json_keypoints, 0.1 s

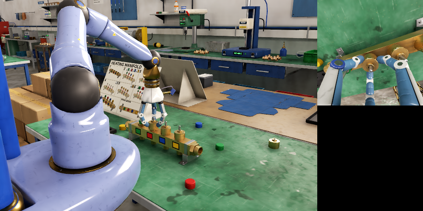R 489 189 101, 0 0 -100, -77 -64 0, 35, tips 0 -25 146, 21 15 147, -23 13 147. Base. Camera -257 -576 506, 68 67 -30, 69 -72 -3
{"arm": {"points": [489.1, 188.6, 221.1, 510.2, 206.3, 101.0, 467.8, 171.1, 101.1], "thumb": [0.0, -24.8, 145.9], "index": [20.8, 14.7, 146.5], "middle": [-23.2, 12.7, 146.6]}, "base": [0.0, 0.0, 0.000]}

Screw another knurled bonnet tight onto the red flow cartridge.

{"arm": {"points": [488.9, 188.8, 220.1, 505.9, 211.8, 100.1, 471.8, 165.9, 100.1], "thumb": [0.0, -26.3, 145.9], "index": [21.7, 14.1, 146.2], "middle": [-23.4, 13.3, 146.4]}, "base": [0.0, 0.1, 0.000]}
